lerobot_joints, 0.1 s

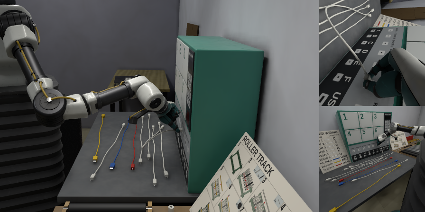R joints 10 45 95 73 -57 -90, 532 -407 964, 64 -19 -74, 27 96 -1, 0, tips 18 39 125, 16 60 127, 7 45 63, -10 43 56, -22 42 51. Torso joints 432. Base. Camera -18 -1398 1386, 41 87 -28, 91 -42 2
{"j1.pos": 9.7, "j2.pos": 45.0, "j3.pos": 95.4, "j4.pos": 72.9, "j5.pos": -56.6, "j6.pos": -90.3, "grip.pos": 0, "thumb_x.pos": 18.2, "thumb_y.pos": 39.1, "thumb_z.pos": 124.6, "index_x.pos": 16.1, "index_y.pos": 60.0, "index_z.pos": 126.7, "middle_x.pos": 6.6, "middle_y.pos": 44.6, "middle_z.pos": 63.0, "ring_x.pos": -9.8, "ring_y.pos": 43.5, "ring_z.pos": 55.9, "little_x.pos": -21.8, "little_y.pos": 42.1, "little_z.pos": 50.8, "t1.pos": 431.8, "forward.pos": 0.0, "left.pos": 0.0, "turn_left.pos": 0.0}

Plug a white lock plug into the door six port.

{"j1.pos": 8.1, "j2.pos": 45.6, "j3.pos": 96.9, "j4.pos": 72.7, "j5.pos": -54.8, "j6.pos": -88.3, "grip.pos": 0, "thumb_x.pos": 18.2, "thumb_y.pos": 64.1, "thumb_z.pos": 113.6, "index_x.pos": 21.1, "index_y.pos": 31.0, "index_z.pos": 113.8, "middle_x.pos": 6.6, "middle_y.pos": 44.6, "middle_z.pos": 62.8, "ring_x.pos": -9.9, "ring_y.pos": 43.6, "ring_z.pos": 55.6, "little_x.pos": -21.5, "little_y.pos": 42.2, "little_z.pos": 50.8, "t1.pos": 431.8, "forward.pos": 0.2, "left.pos": -0.1, "turn_left.pos": 0.0}
